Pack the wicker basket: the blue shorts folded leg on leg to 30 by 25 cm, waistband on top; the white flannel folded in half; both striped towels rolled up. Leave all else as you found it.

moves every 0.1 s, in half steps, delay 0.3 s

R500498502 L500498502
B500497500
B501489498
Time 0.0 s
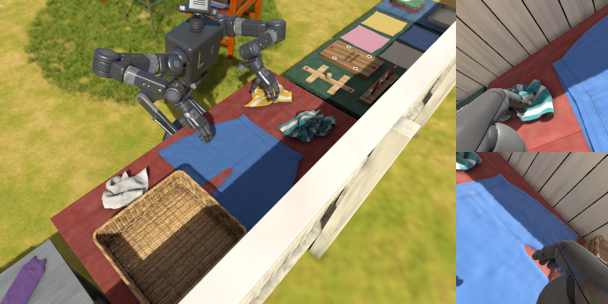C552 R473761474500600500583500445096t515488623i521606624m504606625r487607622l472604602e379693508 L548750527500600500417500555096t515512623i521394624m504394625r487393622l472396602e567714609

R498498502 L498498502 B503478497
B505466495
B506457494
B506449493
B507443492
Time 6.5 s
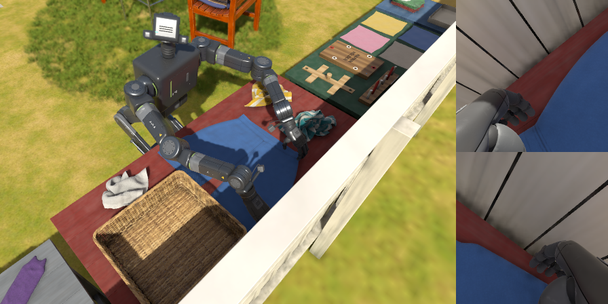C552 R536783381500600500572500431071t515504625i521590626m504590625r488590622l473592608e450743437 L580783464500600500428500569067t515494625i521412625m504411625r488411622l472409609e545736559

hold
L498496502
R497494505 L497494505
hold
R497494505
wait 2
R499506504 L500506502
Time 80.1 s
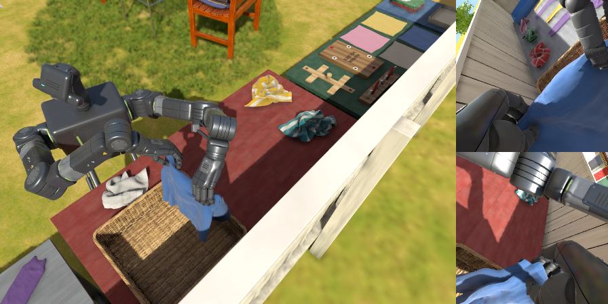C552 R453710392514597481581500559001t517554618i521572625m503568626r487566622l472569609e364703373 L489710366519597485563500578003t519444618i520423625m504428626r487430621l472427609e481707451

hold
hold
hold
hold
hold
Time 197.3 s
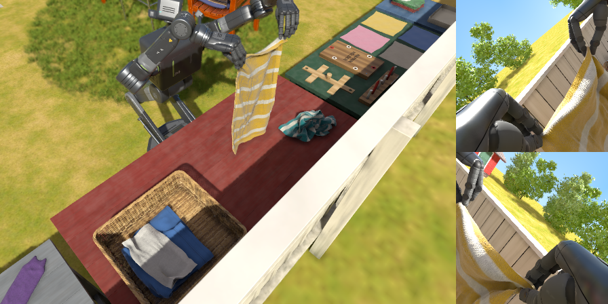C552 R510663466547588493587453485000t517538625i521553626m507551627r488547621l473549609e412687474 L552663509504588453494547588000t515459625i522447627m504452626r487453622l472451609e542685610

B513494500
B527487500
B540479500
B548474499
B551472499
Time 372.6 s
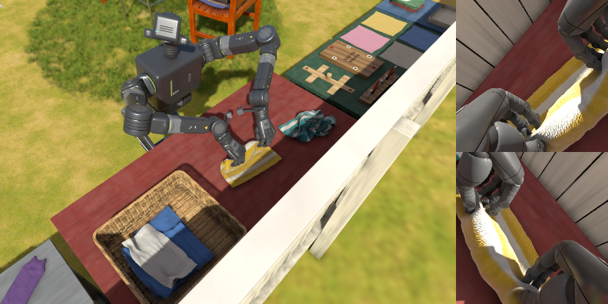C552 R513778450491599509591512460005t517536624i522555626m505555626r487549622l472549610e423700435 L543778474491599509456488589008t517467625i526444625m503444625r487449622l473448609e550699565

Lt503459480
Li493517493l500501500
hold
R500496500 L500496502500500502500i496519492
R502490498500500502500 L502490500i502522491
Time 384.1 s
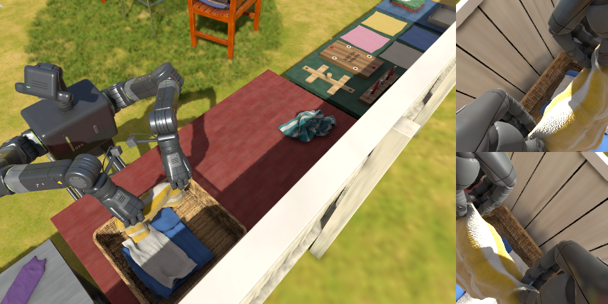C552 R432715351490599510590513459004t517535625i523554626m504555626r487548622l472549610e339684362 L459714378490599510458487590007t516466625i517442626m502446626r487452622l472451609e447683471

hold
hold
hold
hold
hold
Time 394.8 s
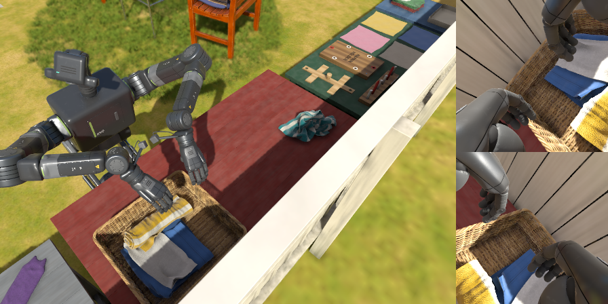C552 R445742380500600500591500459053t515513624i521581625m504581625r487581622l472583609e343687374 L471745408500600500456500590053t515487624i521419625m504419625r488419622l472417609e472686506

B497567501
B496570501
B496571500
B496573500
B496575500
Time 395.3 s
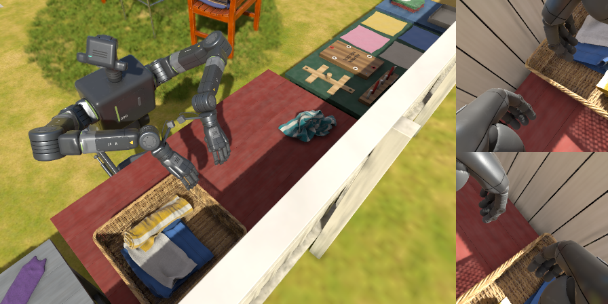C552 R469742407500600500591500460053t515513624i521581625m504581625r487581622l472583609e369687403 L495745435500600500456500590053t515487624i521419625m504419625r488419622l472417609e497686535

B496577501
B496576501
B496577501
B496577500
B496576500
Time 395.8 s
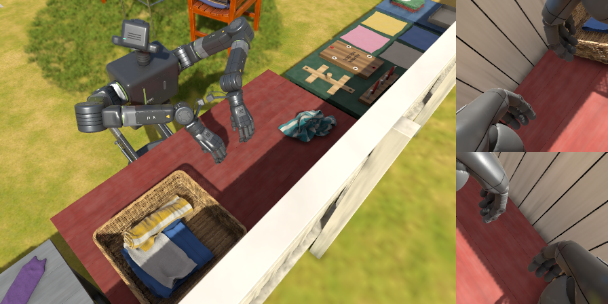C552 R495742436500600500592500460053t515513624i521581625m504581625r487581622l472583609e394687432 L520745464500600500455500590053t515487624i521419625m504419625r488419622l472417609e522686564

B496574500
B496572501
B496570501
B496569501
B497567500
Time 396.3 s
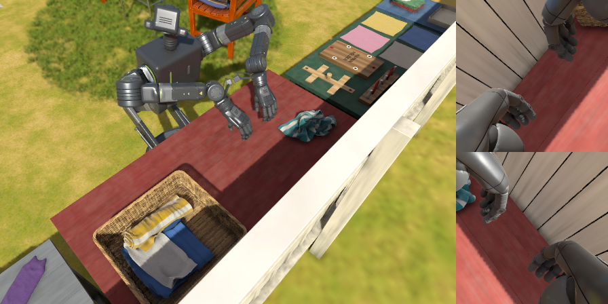C552 R518742463500600500592500460053t515513624i521581625m504581625r487581622l472583609e415687456 L544745491500600500455500590053t515487624i521419625m504419625r488419622l472417609e543686588

B497563500
B497559500
B497556500
B497552500
B497547501
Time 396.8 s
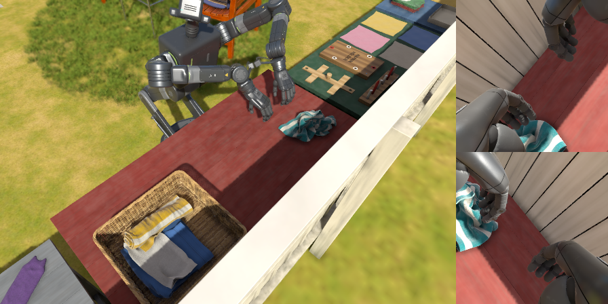C552 R541742489500600500592500460053t515513624i521581625m504581625r487581622l472583609e438687482 L567745517500600500455500589053t515487624i521419625m504419625r488419622l472417609e566686614

B498541501
B498537500
B499532500
B499527500
B499521500
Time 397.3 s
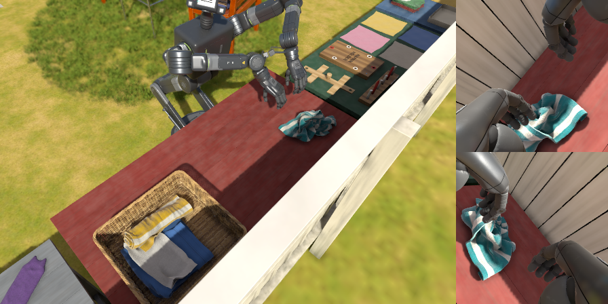C552 R557742508500600500592500460053t515513624i521581625m504581625r487581622l472583609e455687501 L583745536500600500455500589053t515487624i521419625m504419625r488419622l472417609e583686634

B499515500
B499509500
hold
hold
hold
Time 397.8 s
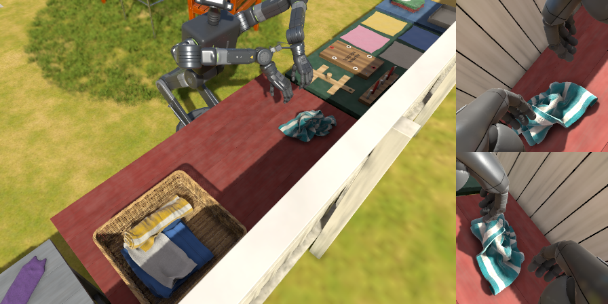C552 R565742516500600500592500460053t515513624i521581625m504581625r487581622l472583609e464687511 L591745545500600500455500589053t515487624i521419625m504419625r488419622l472417609e592686644

hold
hold
hold
B502498495
B508493480
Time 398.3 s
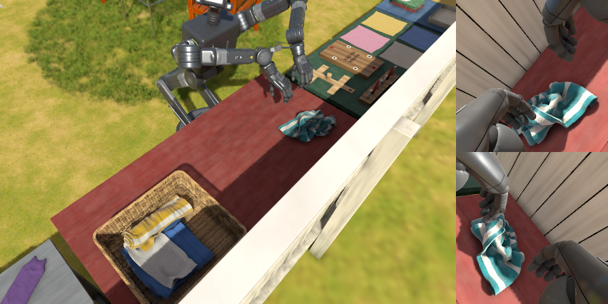C552 R565742516500600500592500460053t515513624i521581625m504581625r487581622l472583609e464687512 L590745544500600500455500589053t515487624i521419625m504419625r488419622l472417609e592686644

B516487462
B522483449
B523482448
B519485457
B511491475
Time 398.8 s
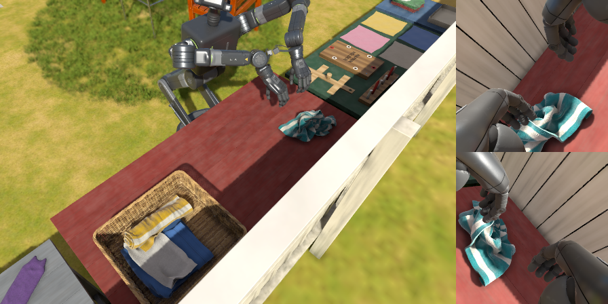C552 R557742506500600499589500454052t515513624i521581625m504581625r487581622l472583609e459687508 L585745532500600499462501592052t515487624i521419625m504419625r488419622l472417609e593686634

hold
hold
hold
hold
hold
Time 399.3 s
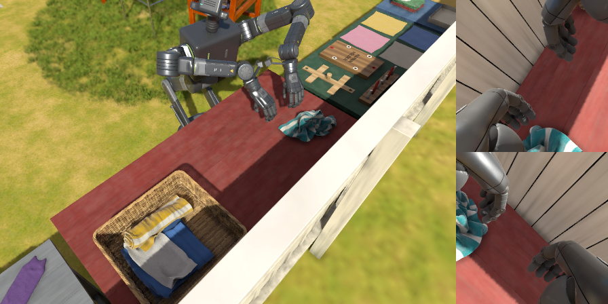C552 R545742489501600500583499445052t515513624i521581625m504581625r487581622l472583609e445686501 L574745512501600500471500596052t515487624i521419625m504419625r488419622l472417609e594686610

hold
hold
hold
hold
hold
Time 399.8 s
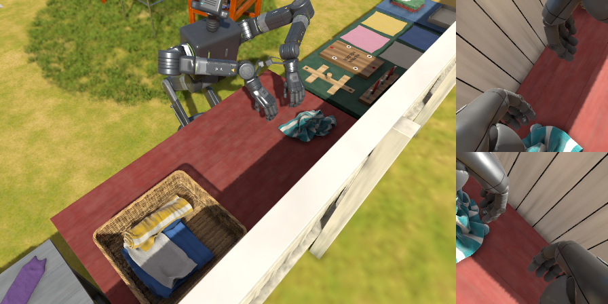C552 R545742489500600500583500445052t515513624i521581625m504581625r487581622l472583609e445687502 L575745512500600500471500596052t515487624i521419625m504419625r488419622l472417609e594686611

L504500499502504500500t500499500i500501500m500501500r500501500l500503500
L508500499506510501500t500493500i500507500m500506500r500507500l500508500
L514502500510516500500t500488500i500512500m500512500r500512500l500512500
L520504499514522500500t500496500i500505500m500505500r500505500l500504500
L526510500516526501500t501491499i500504500m500502500r500504500l500503500
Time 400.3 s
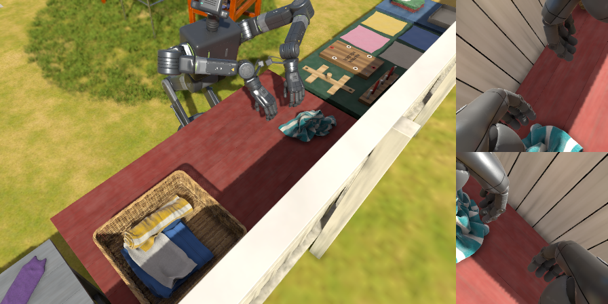C552 R545742489500600500583500445052t515513624i521581625m504581625r487581622l472583609e445687502 L575745512500600501473499596051t515486624i521420625m504420625r488420622l472419609e594687610

L528512499518528501500t501500500m500502500r500503500l500502500
L530516499518528501500t500498500i500504500m500505500
L528518499518528499500t500496500m500502500
L531520501518528499500t501481496i500509498m500504499
L529520503518528501500t500501500i501500500m500501500
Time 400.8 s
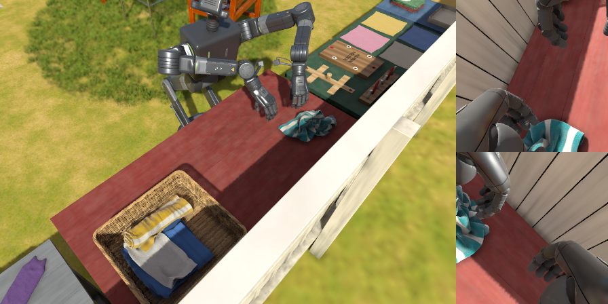C552 R545742489500600500583500445052t515513624i521581625m504581625r487581622l472583609e445687502 L582748512501599515494485599031t515476624i521430625m504430625r488431622l472429609e596694606

L531522503518528501500t500493498i500505499m500504499
L531524503518528499500t499508502i500496501m500499500
L533526503520528497500e489524461
L531526505520528497500m500498501e483520460
L534530507519528495500
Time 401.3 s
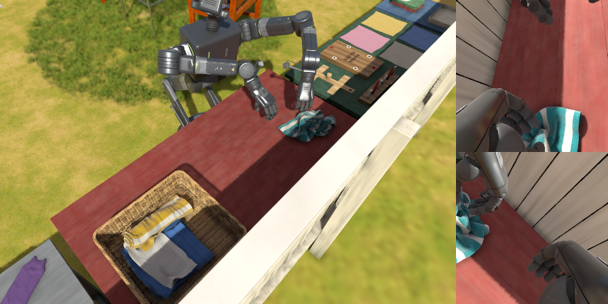C552 R545742489500600500583500445052t515513624i521581625m504581625r487581622l472583609e445687502 L589753513505596528514472595018t515468623i521436624m504434625r488431622l472429609e597700601

L534536507517526493500
L536538508517526491500
L536544510518526489500
L537544512519526491500
L532542511517524491500
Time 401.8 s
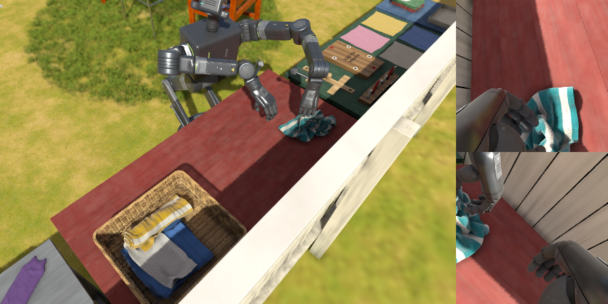C552 R545742489500600500583500445052t515513624i521581625m504581625r487581622l472583609e445687502 L599762515518590541535456583027t515474624i521432625m504432625r488431622l472429609e593707591

L526534510513520494500
L517524507509514494500
L509512507504508497500
L503504504
hold
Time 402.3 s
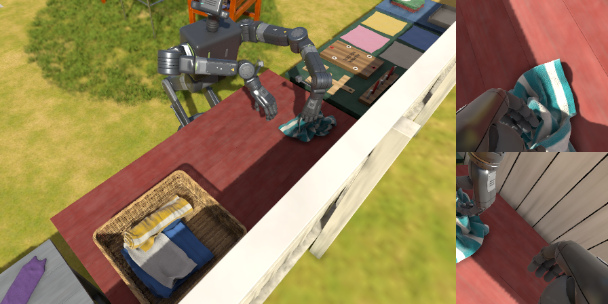C552 R545742489500600500583500445052t515513624i521581625m504581625r487581622l472583609e445687502 L606771517531582548545443569027t515474624i521432625m504432625r488431622l472429609e590713585

hold
L500504502506500497500t500503500i500498500m500498500r500498500l500498500
L501510504511500492500t500505500i500496500m500496500r500496500l500496500
L503516506518500487500m500496500
L508516509520500485500
L510510512514500489500
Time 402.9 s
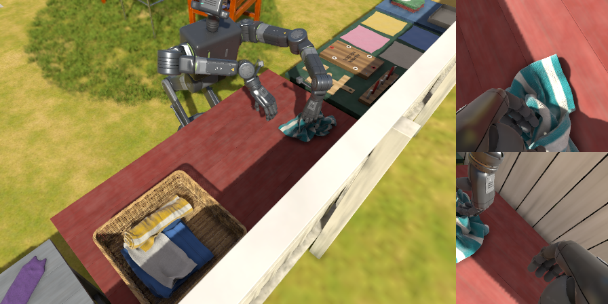C552 R545742489500600500583500445052t515513624i521581625m504581625r487581622l472583609e445687502 L607772517532582548546442568028t515474624i521431625m504431625r488431622l472429609e590714584

L514504520507500495500
L516498524e510492512
L519498527
L516498524
L511498516
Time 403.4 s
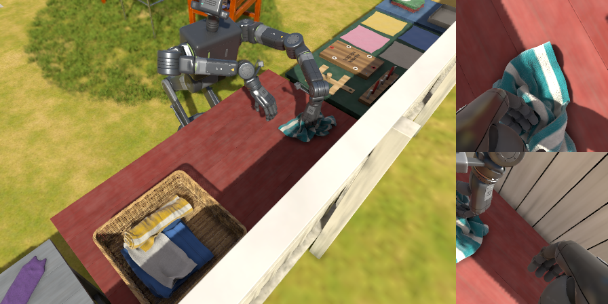C552 R545742489500600500583500445052t515513624i521581625m504581625r487581622l472583609e445687502 L609775519539572558541431560035t514478624i521428625m504427625r488427622l472425609e586716579

L506498509
hold
hold
hold
Lt501494500i500504500m500505500r500506500l500506500
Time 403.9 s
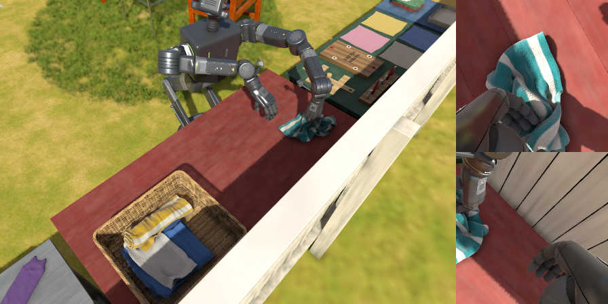C552 R545742489500600500583500445052t515513624i521581625m504581625r487581622l472583609e445687502 L613775524539572557540431560036t514478624i521428625m504427625r488427622l472425609e590714583

L498496502
Li500504500m500505500r500506500l500505500
Lt500496500i500504500m500505500r500506500l500505500
Lt500496500i500504500m500505500r500506500l500505500
Li500504500m500505500r500506500l501505500
Lt500496500i500504500m500506500r500506500l501505500
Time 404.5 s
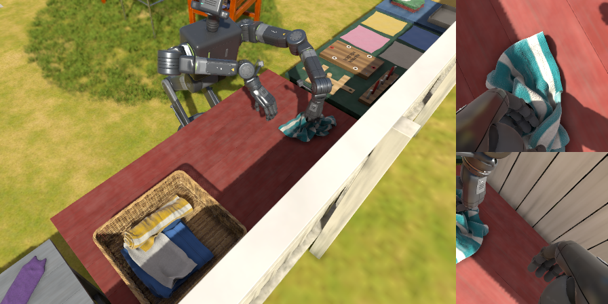C552 R545742489500600500583500445052t515513624i521581625m504581625r487581622l472583609e445687502 L613775524539572558540431560025t515473624i521432625m504433625r488434622l472431609e590714583

Lt500496500i500504500m500506500r500506500l500505500
Lt500496500i500505500m500506500r500506500l500505500
Lt500496500i500505500m500506500r500506499l500505500
Lt499496500i500505500m500506500r500506499l500505500
Lt499496500i500505500m500506500r500505500l500505500
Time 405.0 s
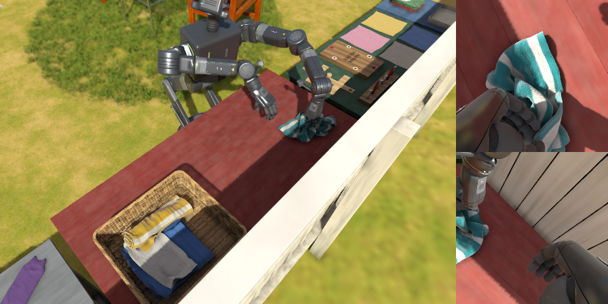C552 R545742489500600500583500445052t515513624i521581625m504581625r487581622l472583609e445687502 L613775524539572558540431560011t516467624i521439625m504442626r488444622l472440609e590714583

Lt500495500i500505500m500506499r500504500l500505500
Lt500495500i500505500m500505499r500503500l500505500
Lt500494500i500506500l500504500
Lt500492499i500506499
Li500506498
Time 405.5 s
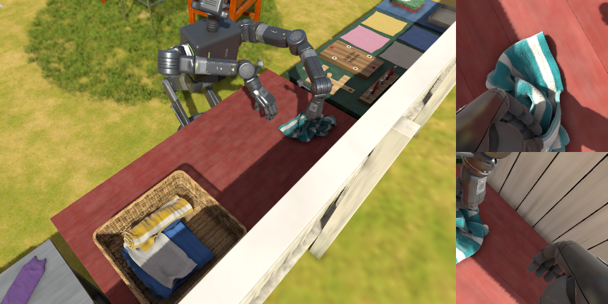C552 R545742489500600500583500445052t515513624i521581625m504581625r487581622l472583609e445687502 L613775524539572558540431560000t515462625i521446626m504450626r488452622l472448609e590714583

Lt502483494i499509497m501506497
Lt503471487i498514494m501510495
Lt505462479i498519491m501513493
Li498520490
hold
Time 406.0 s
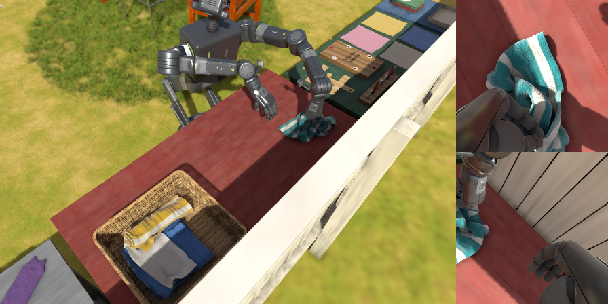C552 R545742489500600500583500445052t515513624i521581625m504581625r487581622l472583609e445687502 L613775524539572558540431560000t515458625i521450626m504450626r488453622l472451609e590714583

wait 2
L498496502
hold
Lt505469482
L500496502
hold
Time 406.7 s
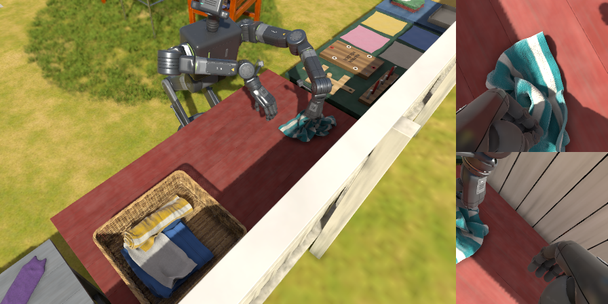C552 R545742489500600500583500445052t515513624i521581625m504581625r487581622l472583609e445687502 L613775524539572558540431560000t514452623i522449626m505453626r488453622l472451609e590714583

Lt501503501i499502499m499498499r500496500l500496500
hold
L498496502t501498499i499505498m499499499
Lt502483493i498513495m500504498
Lt502484493m501503498
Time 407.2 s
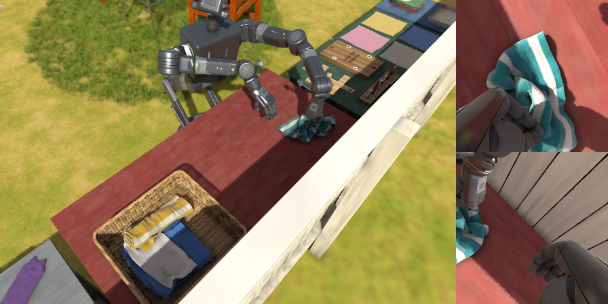C552 R545742489500600500583500445052t515513624i521581625m504581625r487581622l472583609e445687502 L613774524539572558540431560000t515454624i522447626m504452625r488451621l472449609e590714583

Lt501493497i499508497m500501499
Lt501501499i500504498m500499500
Lt500503500i501503499
Lt500501499i500504499m500499500
hold
hold
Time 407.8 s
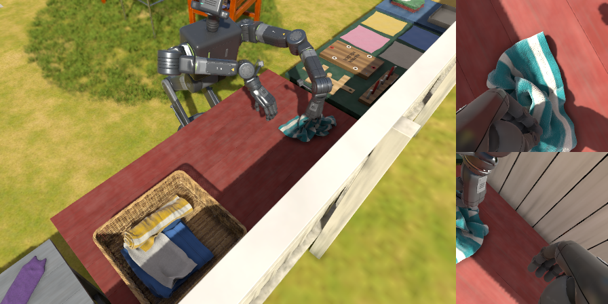C552 R545742489500600500583500445052t515513624i521581625m504581625r487581622l472583609e445687502 L613774524539572558540431560000t514454623i521447626m504451625r488449622l472447609e590714583

Li500503499m499499501
L499496504
L497490505496498503500
L497482507492496503500
L498470511487492506500
L498462512485490509500
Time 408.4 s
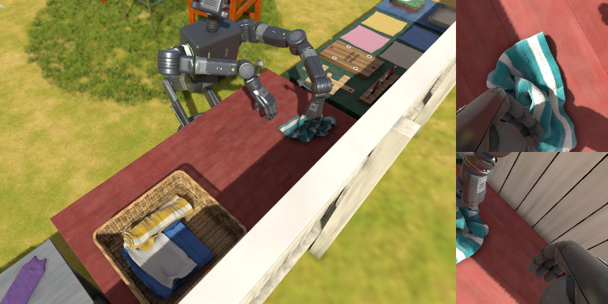C552 R545742489500600500583500445052t515513624i521581625m504581625r487581622l472583609e445687502 L613774524539572558540431560000t514456622i522448626m503450625r488449622l472447609e590714583

L500456514482488511500m501500500
L498458512482490513500
L500464510486492511500
L497474509489494508500
hold
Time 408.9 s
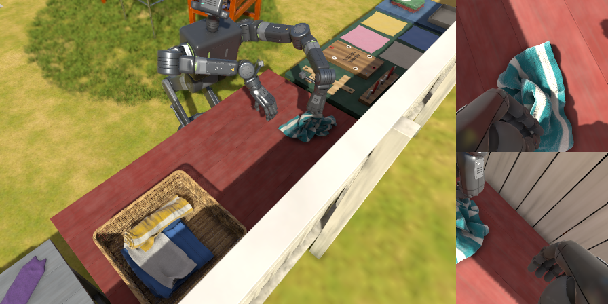C552 R545742489500600500583500445052t515513624i521581625m504581625r487581622l472583609e445687502 L612767526530581551540441570000t514456622i522448626m503450626r488449622l472447609e594710590

L499492504
Lm500501500
hold
Lm500501499
R501500506t500503500i500499500r500498500l500497500 L498498502498498500500t500502500i500499500m500498499r499498500l500498500
R504502510500500498500t500510499i500495500m500498500 L497498507496494501500t500513502i500489502m500492501r499488501l497489502e503494508
R511508518497500496500t500503500i500499500m500499500r500498500 L498496511490490502500t500526502i501480502m500477502r500477501l499478501
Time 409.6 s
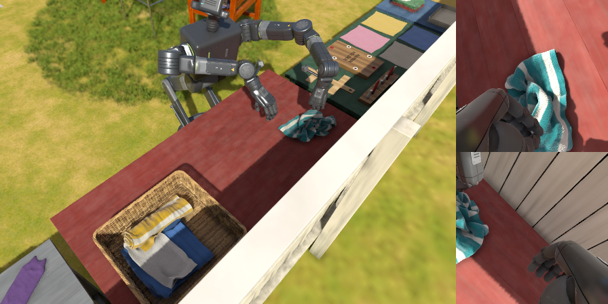C552 R545742489500600500583500445052t515513624i521581625m504581625r487581622l472583609e445687502 L612763527525585547540447575000t514456622i522448626m504450626r488449622l472447609e597708596

R516514526497498494500t501509499i500495500m500496500 L499496516484484503500t500527501i500476500m500474501r501482500l499479500
R522520533495498495500t500496500i500500501m500498500 L500498522481480505500t500517500i499484499m500482499l502485499
R524524534495498495500i500500501m500499500 L500498524479476506500i499492498r500492499l502493499
R524524534495500493500i500501500 L500498524479476506500t501502500
R522524535497500492500 L498498523477476506500i499499499
